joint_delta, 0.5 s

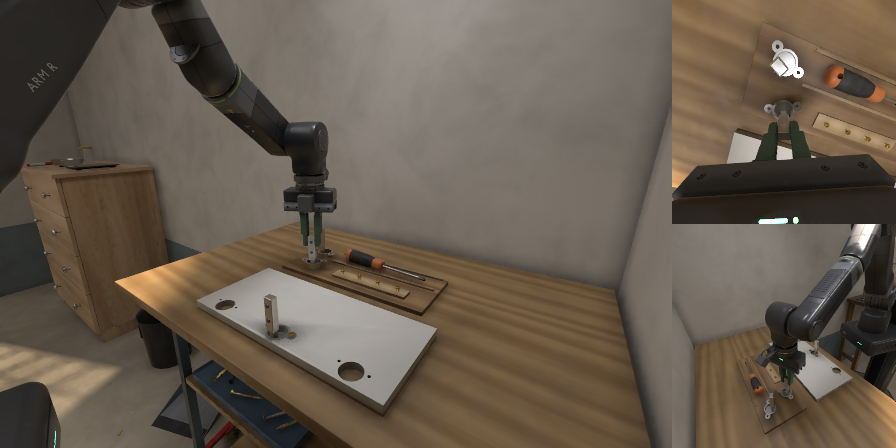R joints -28 55 64 0 61 -10, 632 233 882, 0 0 -100, 63 -78 0, 16. Torso joints 455. Base. Camera 248 -323 1120, 61 74 -28, 77 -64 -1

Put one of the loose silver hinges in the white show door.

R477400626500475595484 B500500500
